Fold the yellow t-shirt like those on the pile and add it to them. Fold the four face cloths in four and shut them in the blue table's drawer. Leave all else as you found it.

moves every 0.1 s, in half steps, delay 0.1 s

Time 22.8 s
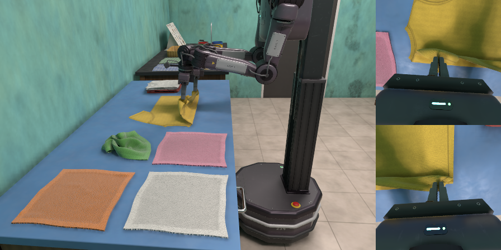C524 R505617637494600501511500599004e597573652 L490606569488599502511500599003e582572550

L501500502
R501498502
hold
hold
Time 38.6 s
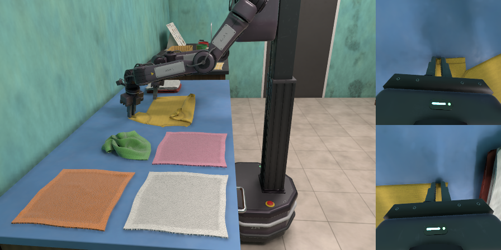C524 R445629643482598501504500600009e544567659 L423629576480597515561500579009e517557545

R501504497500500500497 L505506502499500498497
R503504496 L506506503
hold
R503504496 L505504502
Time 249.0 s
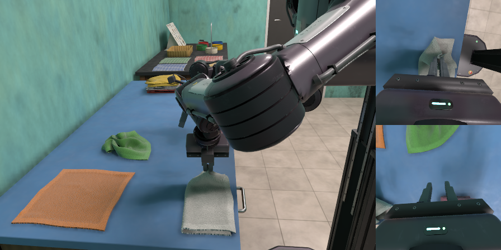C524 R490606494465594502506501600032e595574471 L511611424502593537600500494005e520526327

L503510519496500500500
L503516526491500500500
L503518530489500501500
L504520532489500501500e476508556
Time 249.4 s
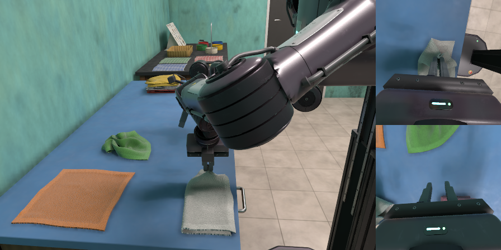C524 R490606494465594502506501600032e595574471 L511614428502594533600500493005e516529335

L504524532489500501500
L502524533489500501500
L506526531489500501500
L504526528489500501500
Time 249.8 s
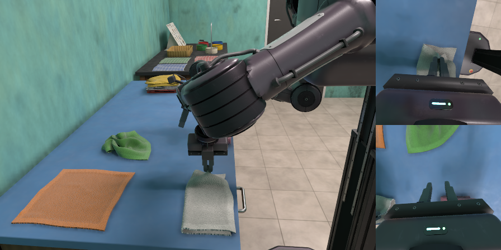C524 R490606494465594502506501600032e595574471 L511620436502597525600500494005e513531348

L502526524491500500500
L503522519491500500500
L504518516494500501529
hold
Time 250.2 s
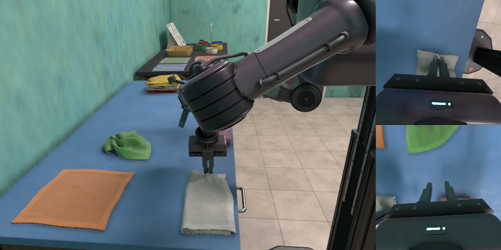C524 R490606495465594502506501600032e595574471 L512625441501598518600500494005e512534358

L503502501
hold
hold
hold
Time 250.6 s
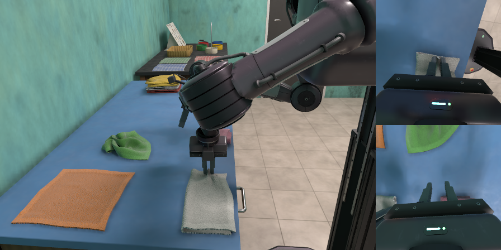C524 R490606495465594501506501600032e595574471 L512626441501598518600500494025e512534359

hold
hold
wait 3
L500498500500500500503
L500498500500500500511
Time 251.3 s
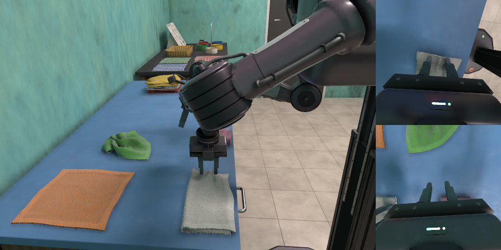C524 R490606495465594501506501600032e595574471 L512626441501598518600500494034e512534359

L501492497
L502488495500500500520
L502484495
L503484496
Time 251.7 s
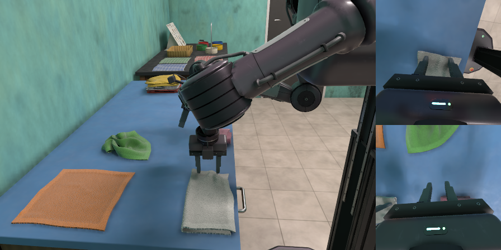C524 R490606495465594501506501600032e595574471 L512624441501598518600500493054e512533358

hold
hold
hold
L503490494500500500497
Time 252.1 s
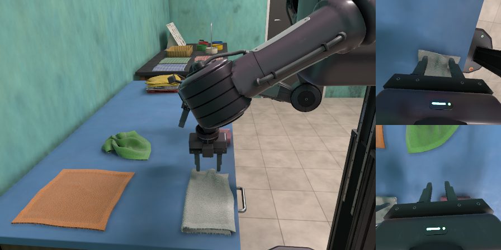C524 R490607495465594501506501600032e595574471 L512623441501598518600500494054e512533357

L507480487498500501492
R502498499 L511478478
L517482472500500500486
L522490465
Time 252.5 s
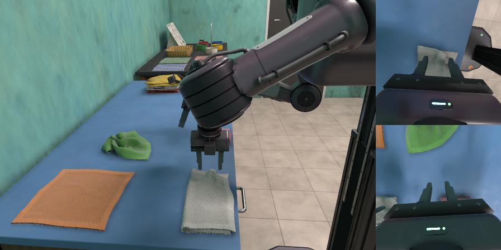C524 R490607495465594501506501600032e595574471 L514619437501599517600500493040e511531353

L524498464500500500495
L525508466e507498471
L521514472500500500497e506500478
L514520481
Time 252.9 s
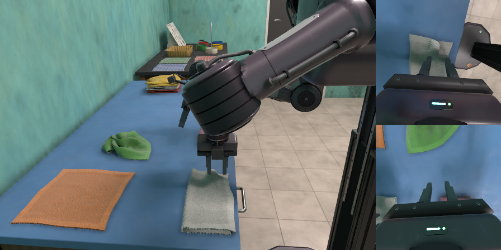C524 R490606494465594501506501600032e594574471 L519620429501599517600500494032e513531347

L509520488
L505512493
L503504498
hold
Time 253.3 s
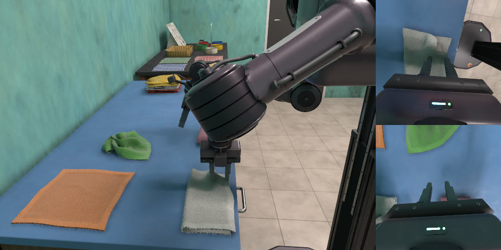C524 R490606495465594501506501600032e594574471 L520623428501598517600500494032e514532345

hold
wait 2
L500502500
L500508500
L500512500
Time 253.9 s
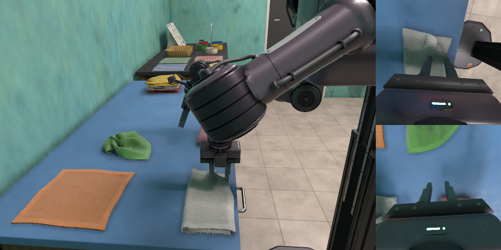C524 R490606495465594501506501600032e594574471 L520624428501599517600500494032e514533345

L500510500
hold
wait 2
L500500500
hold
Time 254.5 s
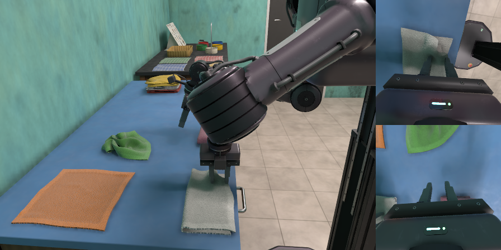C524 R490606495465594501506501600032e594574471 L519626428501599517600500494032e514533346

L502500499
hold
L502500499
L502500499
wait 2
L502500499500500500490
L502500499500500500490
L502500499500500500490
hold
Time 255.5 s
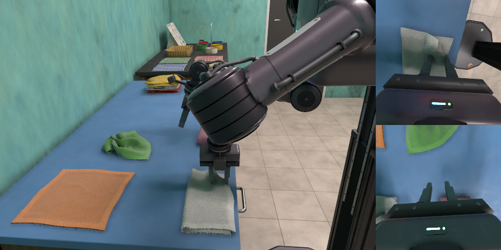C524 R490606495465594501506501600032e594574471 L519626428501599517600500494032e515534346

hold
L502500499
L502500499500500500504
hold
L500500500500500500496
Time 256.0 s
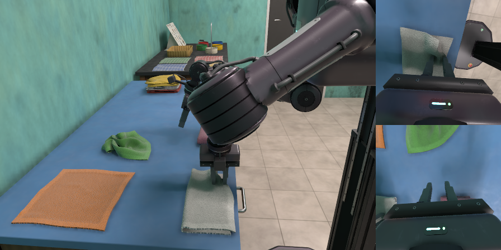C524 R490606495465594501506501600032e594574471 L519627428501599517600500494022e515534346

hold
L503500501
hold
L502500499
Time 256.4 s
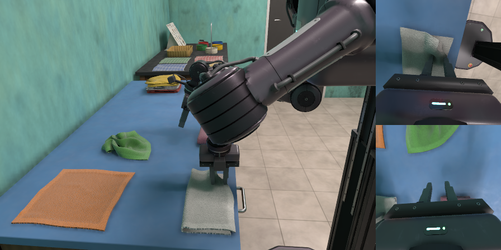C524 R490606495465594501506501600032e594574471 L519627428501599517600500494025e515534346

hold
L502502499
hold
L502500499500500500492
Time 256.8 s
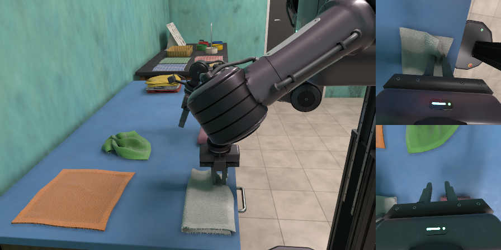C524 R490606495465594501506501600032e594574471 L519627428501599517600500494018e515534346

hold
hold
L500500500
L500502500500500500497
hold
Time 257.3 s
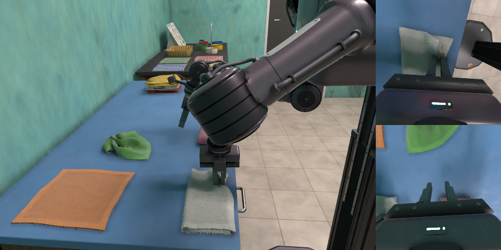C524 R490606495465594501506501600032e594574471 L519627428502599517600500494006e515534346

L502500499
hold
L502500499501500502495
hold
L502502499
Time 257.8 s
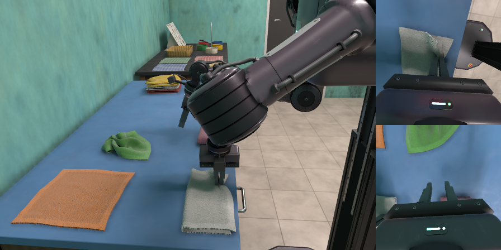C524 R490606495465594501506501600032e594574471 L519627428501598517600500494004e515534346

hold
L502500499
hold
hold
hold
L502502499
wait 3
L502494499506500499500
L501486497513500499500
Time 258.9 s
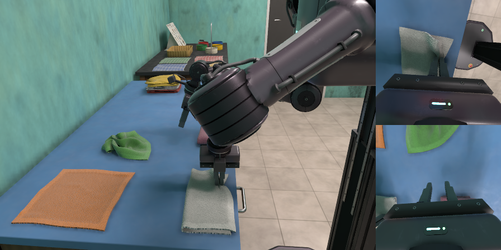C524 R490607495465594501506501600032e594574471 L519627428501598519600500494004e515534344

L501482497520500498500
L501478497524500498500
L499476498524500498500
L499476498524500498500
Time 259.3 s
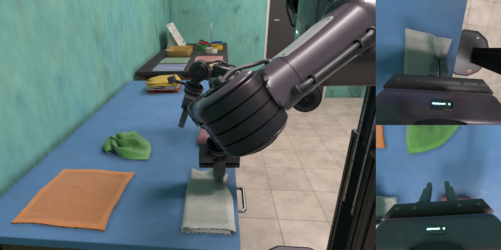C524 R490606494465594501506501600032e594574471 L519623427503594535600500494004e519532333

L499478498522500499500
L499480498518500499500
L502488499509500500500
L503496501504500500500
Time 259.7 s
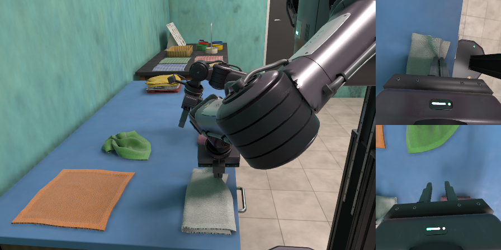C524 R490606494465594502506501600032e594574471 L518619427503589546600500494004e524531325

hold
hold
L502500499
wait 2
L503502501500506496500
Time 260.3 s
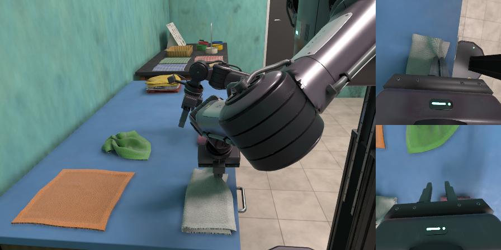C524 R490606494465594502506501600032e594574471 L518619427503588547600500494004e524531324

L504504503500514491500
L505504504500520488500
L506504503502522487500
L505504502503524485500
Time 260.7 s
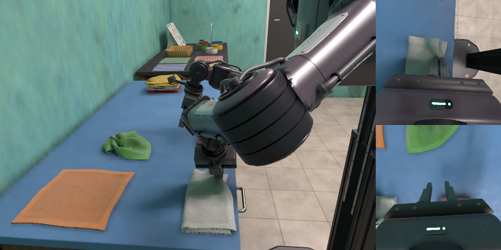C524 R490606494465594502506501600032e594574471 L519620428516587546598492481004e521531328

L505504502503524485500
L505506502501524486500
L505506502501522486500
L505504502502520487500
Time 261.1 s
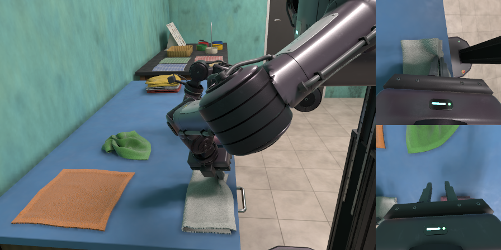C524 R490606494465594502506501600032e594574471 L520622428534584543591481464004e517531335

L505502502501516490500e482494530
hold
hold
L503500498500502500500
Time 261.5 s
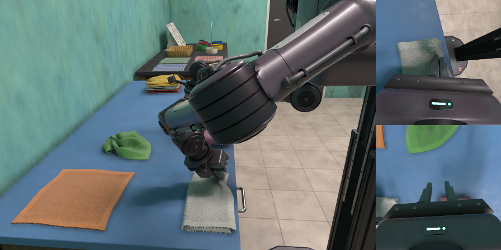C524 R490606495465594502506501600032e594574471 L520622428541582541588477458004e515530338

hold
hold
L501498502
hold
L501498502
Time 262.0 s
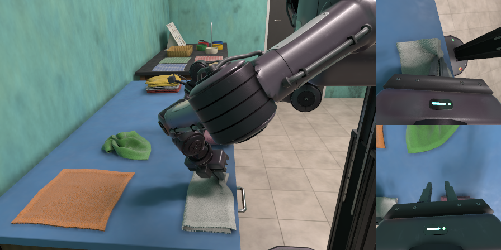C524 R490606495465594502506501600032e594574471 L520622428541582541587477457004e515530338

L502498503
hold
hold
hold
